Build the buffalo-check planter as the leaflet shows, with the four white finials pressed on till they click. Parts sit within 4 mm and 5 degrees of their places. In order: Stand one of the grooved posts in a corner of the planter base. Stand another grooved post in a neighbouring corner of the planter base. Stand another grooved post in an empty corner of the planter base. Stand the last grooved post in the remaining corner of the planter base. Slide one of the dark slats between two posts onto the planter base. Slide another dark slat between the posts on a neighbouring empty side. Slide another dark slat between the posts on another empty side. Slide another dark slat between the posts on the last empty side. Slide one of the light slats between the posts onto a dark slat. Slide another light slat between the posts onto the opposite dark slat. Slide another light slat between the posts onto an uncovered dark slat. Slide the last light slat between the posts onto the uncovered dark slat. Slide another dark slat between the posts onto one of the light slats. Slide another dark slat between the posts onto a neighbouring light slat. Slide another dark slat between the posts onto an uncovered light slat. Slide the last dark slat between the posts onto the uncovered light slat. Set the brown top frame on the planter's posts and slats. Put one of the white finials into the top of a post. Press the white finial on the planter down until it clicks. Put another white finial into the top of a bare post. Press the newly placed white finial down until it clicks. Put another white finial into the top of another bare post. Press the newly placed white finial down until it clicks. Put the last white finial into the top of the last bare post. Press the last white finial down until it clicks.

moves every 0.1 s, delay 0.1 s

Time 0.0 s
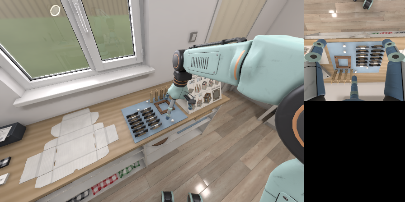C543 R529600344500600499400500506142t500418647i571541647m429541647e547517262

hold
R500498500
R500492500e500493500
R500485500e500485500
R500479500e500480499
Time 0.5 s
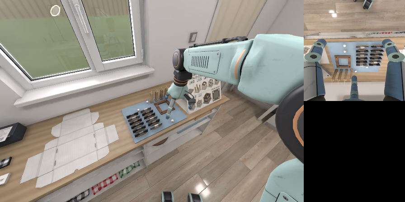C543 R529599344500600500400500506142t500418647i571541647m429541647e547517262

R500474501e500479499
R500474501e500479499
R500479500e500479500
R500478500e500478500
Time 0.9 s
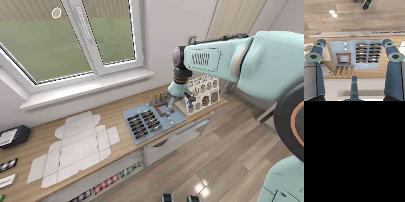C543 R529597345500600499400500506142t500418647i571541647m429541647e547516262

R500479501e500478500
R500479501e500478500
R500479500e500477500
R500478500e500476500
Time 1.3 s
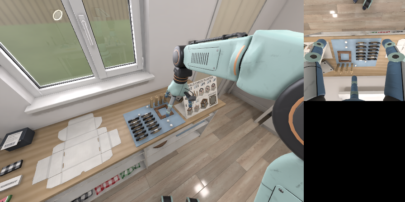C543 R529597346500600500400500506142t500418647i571541647m429541647e547516263

R500481500e500476500
R500486500e500476501
R500493499e500482502
hold
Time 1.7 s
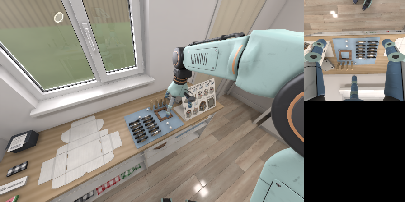C543 R529600346500600500400500506142t500418647i571541647m429541647e547515264

hold
hold
hold
hold
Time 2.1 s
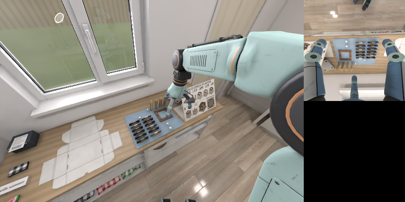C543 R529600346500600499400500506142t500418647i571541647m429541647e547515264

R500500501 B501499501
B503497503
B507493506
B511489510
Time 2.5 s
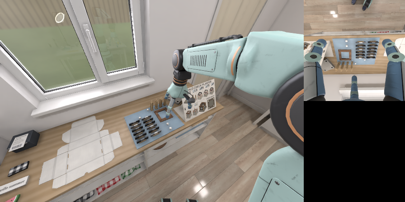C543 R529600346500600499400500506142t500418647i571541647m429541647e548515265

B514485514
B518482517
B521479519
B524476522
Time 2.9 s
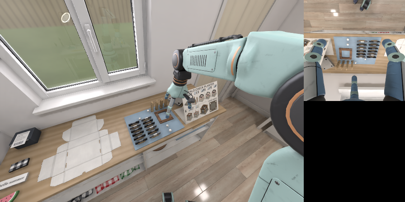C543 R529600346500600499400500506142t500418647i571541647m429541647e547515264

B526473525
B530470528
B532469530
B534467532
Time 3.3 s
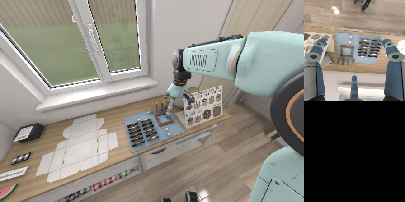C543 R529600346500600499400500506142t500418647i571541647m429541647e547515264

B535465533
B536464533
B538463535
B539462536
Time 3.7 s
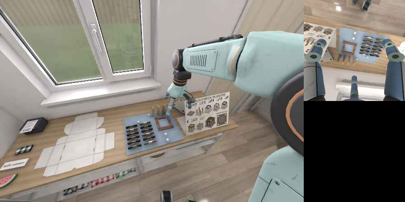C543 R529600346500600499400500506142t500418647i571541647m429541647e547515264

B539462536
B538462536
B537464535
B536465534
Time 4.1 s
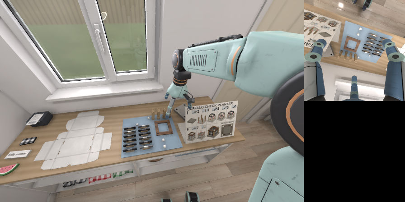C543 R529600346500600499400500506142t500418647i571541647m429541647e547515264

B535465532
B534467531
B532469529
B529471528
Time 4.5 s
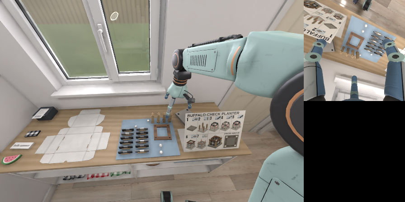C543 R529600346500600499400500506142t500418647i571541647m429541647e547515264

B526474525
B523476522
B521479519
B517483516
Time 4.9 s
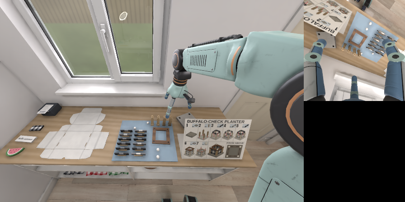C543 R529600346500600499400500506142t500418647i571541647m429541647e547515264

B514486513
B510489510
B506493506
hold
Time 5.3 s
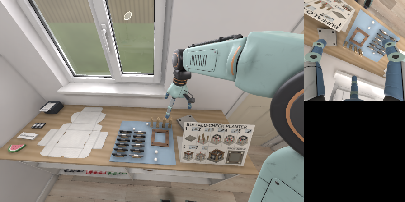C543 R529600346500600499400500506142t500418647i571541647m429541647e547515264

hold
hold
hold
hold
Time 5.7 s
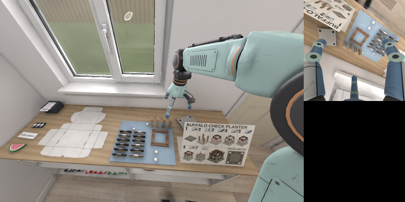C543 R529600346500600499400500506142t500418647i571541647m429541647e547515264

hold
hold
R501508504t500503500i497498500m503498500
R503518510t500512500i490494500m510494500
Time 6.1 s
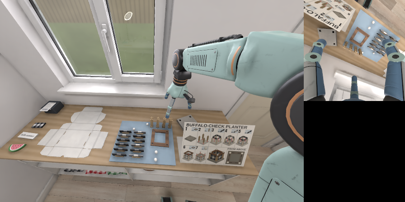C543 R529601347500600499400500506142t500419647i570540647m430540647e547516265

R504530517i490494500m510494500
R505537521t500510499i491495499m509495499
R506542523t500507499i491495499m509495499
R506543524t500506500i490495500m510495500
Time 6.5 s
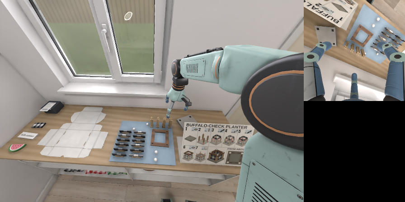C543 R531616355500600499400500506117t500433646i557533647m443533647e546521276

R507544524501500500500t500505500i489494500m511494500
R506543523t500506500i489494500m511494500
R506543522t500507500i490494500m510494500
R506543522t500508500i490494500m510494500
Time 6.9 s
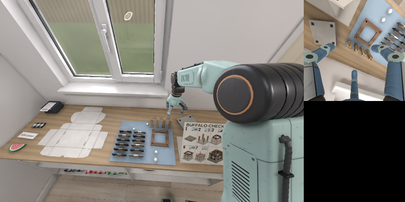C543 R534635365500600499400500506093t500440646i545526646m455526646e545531290

R506543522t500509500i490494500m510494500
R505542520t500509500i490494500m510494500
R504533515t500509500i490494500m510494500
R503524509t500511500i490494500m510494500
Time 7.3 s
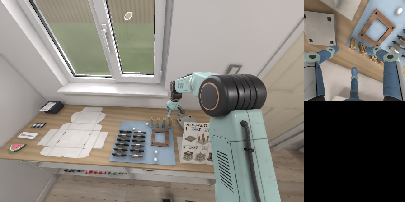C543 R536653373500600499400500506068t500451646i533519647m467519647e545543301

R501512504t500512500i496497500m504497500
Rt500512500i496497500m504497500
Rt500512500i497498500m503498500
Rt500503499i493496498m507496498
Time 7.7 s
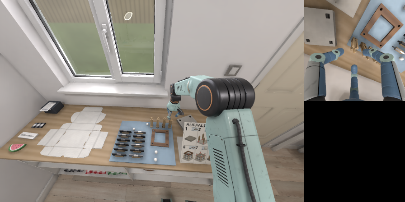C543 R537656374500600500400500506048t500466647i527515647m473515647e545545303

Rt500515495i477487490m523487490
Rt500506499i493496498m507496498
Rt500518494i483490491m517490491
Rt500496503i512507505m488507505
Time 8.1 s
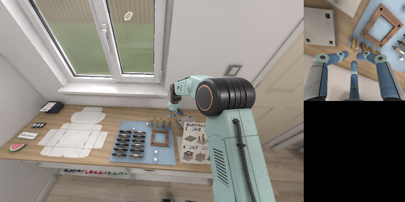C543 R537656374500600500400500506019t500477644i513507642m487507642e545545303

R501501500
R501505499500499500500t500490504
R502511497
R502517497
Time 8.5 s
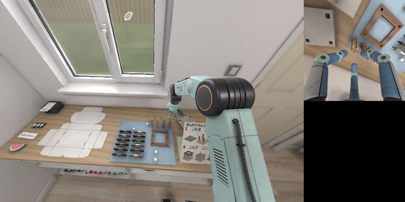C543 R537658374500600500400500505040t500471646i524513646m476513646e545545303

R501519499501499500500
R500520500
R500520500500499500500
R500518500
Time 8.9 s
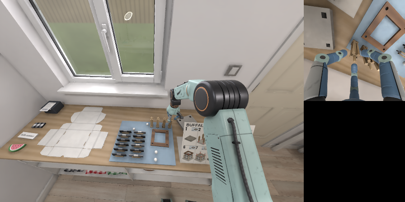C543 R537667373500600500400500504041t500471647i525514646m475514646e545549306

R500515500
R500508500
hold
hold
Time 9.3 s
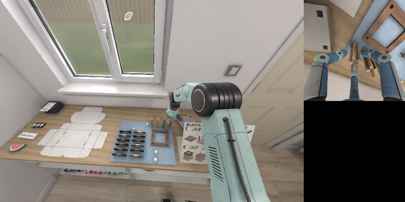C543 R537671373500600500400500504041t500471647i525514646m475514646e545551307

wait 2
Rt500512500i493496501m507496501
hold
Ri493496501m507496501
Ri493496501m507496501
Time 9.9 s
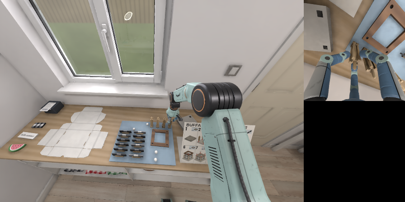C543 R537671373500600500400500504025t500482647i519511647m481510647e545551307

Ri493496501m507496501
Ri493497501m507497501
Ri492498500m508498500
Ri490498499m510498499
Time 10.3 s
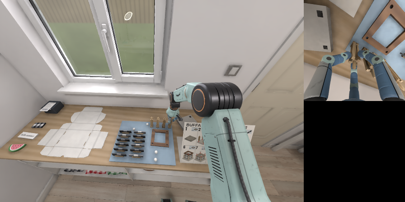C543 R537670373500600500400500504021t500482647i517509651m483508651e545551307

Ri489497498m511498498
Rt500501499
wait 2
R500491500
R501479500
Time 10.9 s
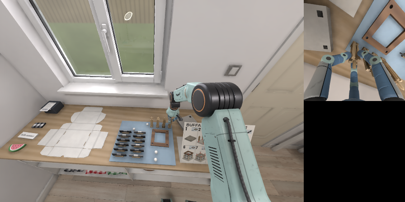C543 R537669373500600500400500504021t500483646i517508652m483508652e545550307

R506467500500498500500
R513461499500495500500
R526466499500493500500
R539476499500492500500
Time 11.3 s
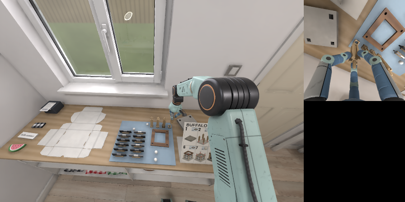C543 R543654373500600500400500498021t500483646i517508652m483508652e549543301

R549486500499491500500
R553495499499490500500
R553502499500490501500
R553506499500490501500
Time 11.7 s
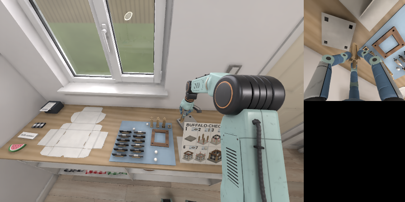C543 R565651373498600500401498484021t500483646i517508652m483508652e559541300

R553510499500490500500
R551513499500491500500
R550515499500491500500
R547516499500491500500
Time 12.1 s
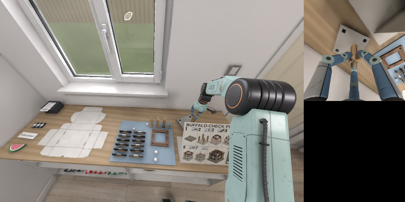C543 R587656372497600499405497469020t500483646i517508652m483508652e570547302

R536515500500494499500
R525513500500497499500
R512508500
hold
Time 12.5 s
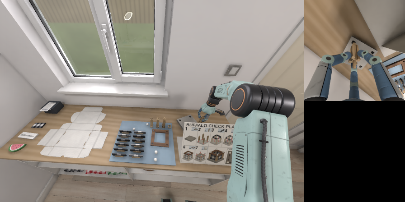C543 R599662372497600499407497464020t500483646i517508652m483508652e576552304

hold
hold
hold
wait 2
R499504500501501499500
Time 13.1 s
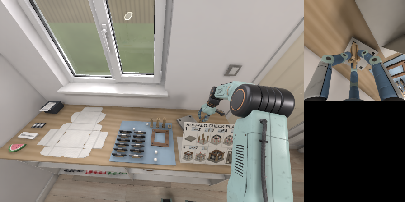C543 R599662372498600499407497464020t500483646i517508652m483508652e576552304

R499509500
R499511500501501499500
R500511500
R500512500
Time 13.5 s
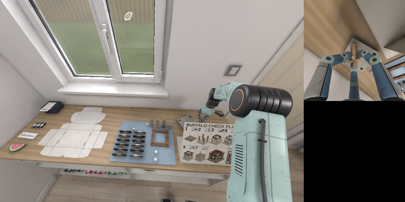C543 R599665372499600500406499465020t500483646i517508652m483508652e575553305

R500513500
R500511500
R500507501
hold
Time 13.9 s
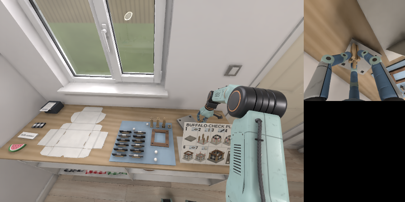C543 R599670372499600500406499465021t500483646i517508652m483508652e576556306

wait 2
R500501500t500500501i492498498m508499498
Rt500500501i497499499m503500499
Rt500499500i501501500m499501500
Rt500497499i503502499m497502499
Rt500495499i504503499m496503499
